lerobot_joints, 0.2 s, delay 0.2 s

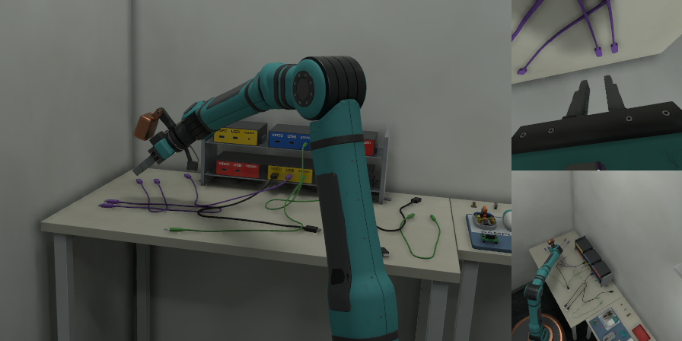R joints -44 14 97 53 44 -79, 574 668 102, -2 76 -65, -100 -2 0, 26. Camera -1082 0 565, 95 20 -25, 21 -98 4
{"j1.pos": -44.0, "j2.pos": 13.9, "j3.pos": 97.1, "j4.pos": 52.8, "j5.pos": 44.2, "j6.pos": -78.6, "grip.pos": 23}

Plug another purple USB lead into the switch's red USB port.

{"j1.pos": -45.0, "j2.pos": 16.7, "j3.pos": 96.3, "j4.pos": 55.5, "j5.pos": 45.3, "j6.pos": -83.6, "grip.pos": 23}
